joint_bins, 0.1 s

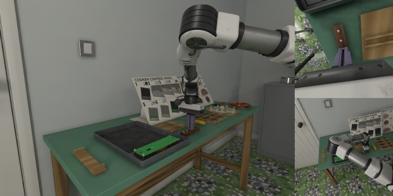R joints -27 105 112 118 86 64 -151, 616 -194 29, -1 0 -100, 90 -44 -1, 5. Torso joints 607. Base. Camera 529 595 299, 36 -92 -16, -93 -37 -2

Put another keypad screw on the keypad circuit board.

127 129 126 129 126 129 128 0 128 128 128 128
